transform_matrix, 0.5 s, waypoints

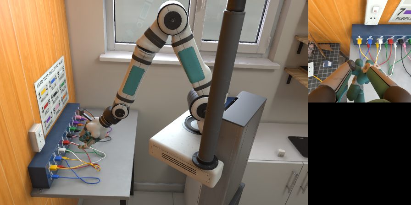R 469 304 257, 56 43 -71, -9 -82 -57, 22, tips 0 23 108, -22 9 81, 14 20 146, 4 -8 128, -23 -7 147. Base. Camera -285 824 944, 51 -71 -48, -80 -60 5
matrix: 0.821 -0.094 0.563 0.469 -0.387 -0.817 0.428 0.304 0.420 -0.569 -0.707 0.257; gripper: 0.022; thumb: 0.000 0.023 0.108; index: -0.022 0.009 0.081; middle: 0.014 0.020 0.146; ring: 0.004 -0.008 0.128; little: -0.023 -0.007 0.147
base: 0.000 0.000 0.000

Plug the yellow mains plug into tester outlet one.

matrix: 0.820 -0.092 0.565 0.468 -0.387 -0.816 0.430 0.304 0.421 -0.571 -0.704 0.259; gripper: 0.012; thumb: 0.000 0.017 0.121; index: -0.012 0.004 0.119; middle: 0.010 0.014 0.146; ring: -0.006 0.007 0.143; little: -0.016 -0.005 0.147
